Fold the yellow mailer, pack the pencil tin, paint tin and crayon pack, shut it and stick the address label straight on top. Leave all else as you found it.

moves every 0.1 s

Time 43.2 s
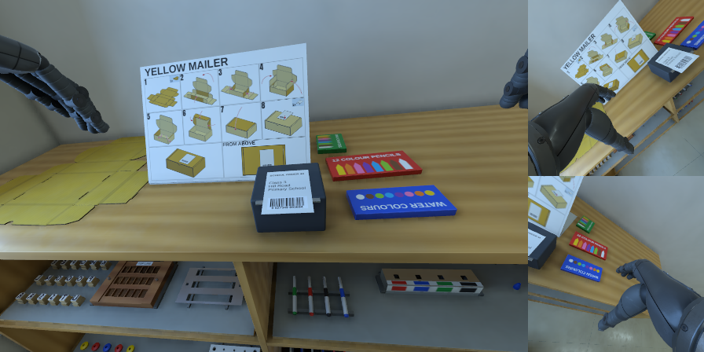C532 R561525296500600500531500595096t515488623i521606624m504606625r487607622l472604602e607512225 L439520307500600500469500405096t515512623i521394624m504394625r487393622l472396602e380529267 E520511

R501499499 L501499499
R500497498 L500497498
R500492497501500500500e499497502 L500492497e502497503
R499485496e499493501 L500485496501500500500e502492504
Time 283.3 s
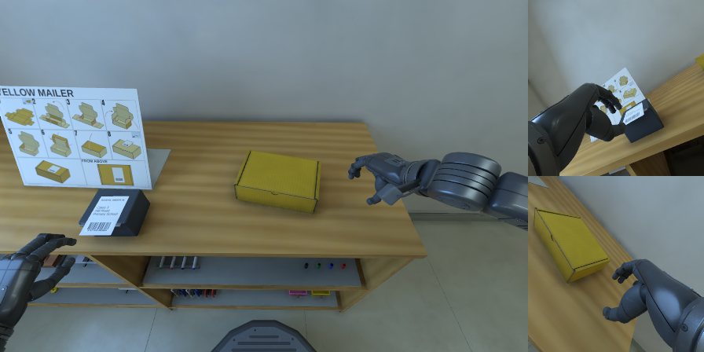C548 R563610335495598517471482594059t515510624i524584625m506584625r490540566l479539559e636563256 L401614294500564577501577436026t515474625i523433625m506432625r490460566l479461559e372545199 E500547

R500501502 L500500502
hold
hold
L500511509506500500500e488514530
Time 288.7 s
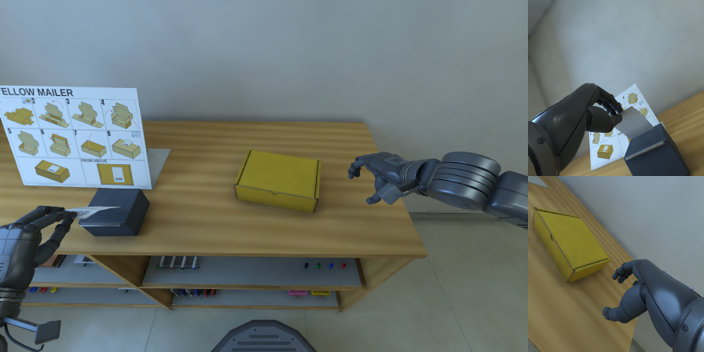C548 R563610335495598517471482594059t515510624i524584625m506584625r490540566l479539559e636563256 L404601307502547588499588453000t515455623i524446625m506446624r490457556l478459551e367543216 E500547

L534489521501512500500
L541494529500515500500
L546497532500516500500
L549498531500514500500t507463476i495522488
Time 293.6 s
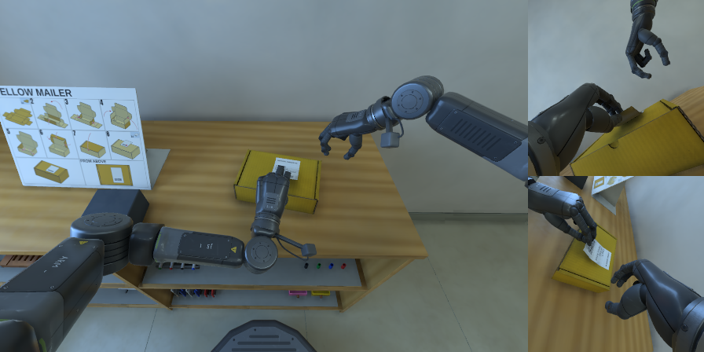C548 R552606360506599512411500546037t515521625i524573625m506573625r490540566l479539560e619563285 L515619347519547586490588454000t515455623i523446625m506446624r490457556l478459551e425603294 E500547

hold
hold
hold
R498498498 L498498499
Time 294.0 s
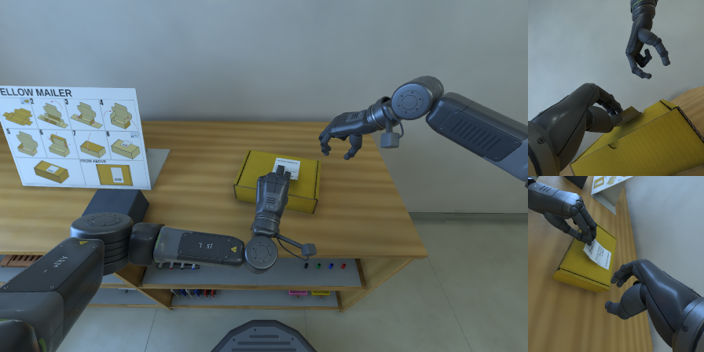C548 R552606360506599512411500547037t515521625i524573625m506573625r490540566l479539560e619563285 L515618348519547586490588454000t515455623i523446625m506446624r490457556l478459551e425603294 E500547

R497498497 L498498499
Lt506465479i495523488
hold
hold
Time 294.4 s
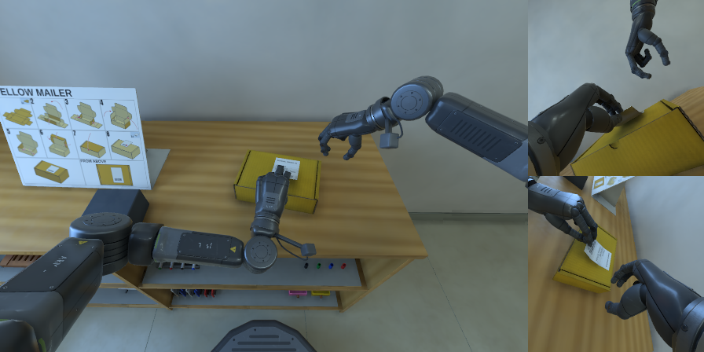C548 R551606359506599512411500547037t515521625i524573625m506573625r490540566l479539560e619563285 L515618348519547586490588454000t515455623i523447625m506446624r490457556l478459551e425603294 E500547

R480505506502497499500
R459511512504494498500
R447515515505492498500
R447515516505491498500
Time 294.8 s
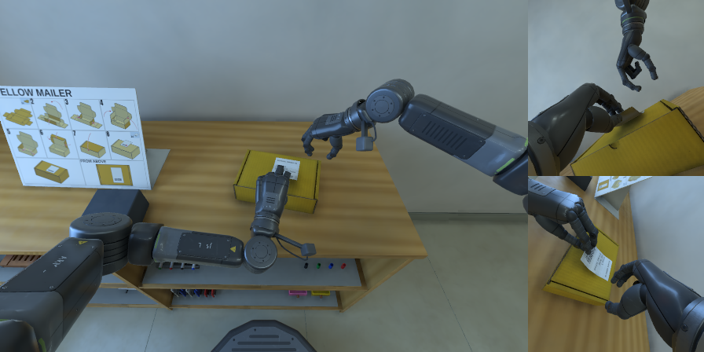C548 R539610364507598517409500540037t515521625i524573625m506573625r490540566l479539560e611566292 L515618348519547586490588454000t515455623i524447625m506446624r490457556l478459551e425602294 E500547

R450515515505492498500
R454516513505493498500e466507522
R467519508503495499500
R482520503
